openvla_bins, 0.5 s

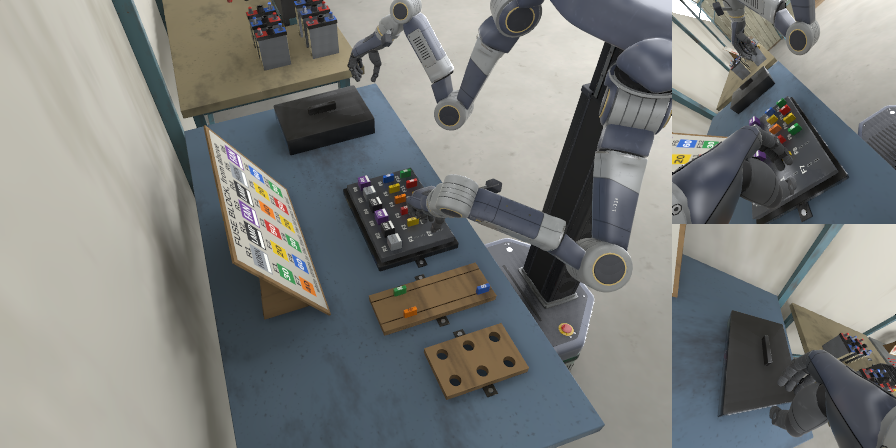R 88 -437 1481, 8 67 74, -95 -17 26, 30, tips 15 25 124, 21 69 125, 4 69 125, -12 70 122, -28 72 109. L 224 -3 1173, 8 65 76, 31 71 -63, 16, tips 14 -31 124, 23 -63 125, 6 -62 125, -10 -42 60, -22 -40 55. Base. Camera 993, -8 -66 -75

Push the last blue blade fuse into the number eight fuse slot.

128 128 128 128 128 128 81 128 128 128 128 128 128 128 128 128 128 128 128 128 128 128 182 184 73 125 129 131 45 128 128 128 128 128 128 128 127 128 128 128 130 128 128 130 128 128 128
